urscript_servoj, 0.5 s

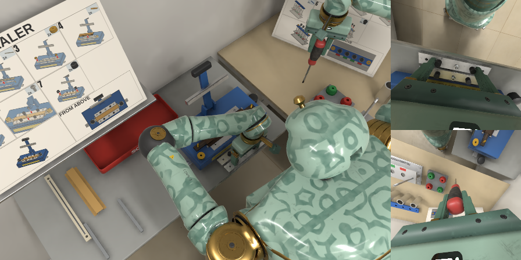R joints 154 61 -116 110 -106 129 -128, 409 -316 285, 0 0 -100, 78 63 0, 29. L joints 101 5 -102 113 -123 95 -93, 338 -37 18, 0 0 -100, -12 99 0, 93. Torso joints 267. Base. Camera 1 392 1096, 41 -27 -87, -55 -83 1
servoj([2.6814, 1.0606, -2.0159, 1.9222, -1.8459, 2.2450, -2.2388]) # right
rq_move(189) # right
servoj([1.7651, 0.0898, -1.7728, 1.9800, -2.1464, 1.6526, -1.6261]) # left
rq_move(40) # left
set_torso([0.267])
set_base([0.000, 0.000, 0.0000])

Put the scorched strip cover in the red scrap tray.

servoj([2.6823, 1.0606, -2.0156, 1.9226, -1.8458, 2.2459, -2.2388]) # right
rq_move(254) # right
servoj([1.7851, 0.0966, -1.7525, 1.9975, -2.1379, 1.6650, -1.6095]) # left
rq_move(15) # left
set_base([0.000, 0.000, -0.0003])
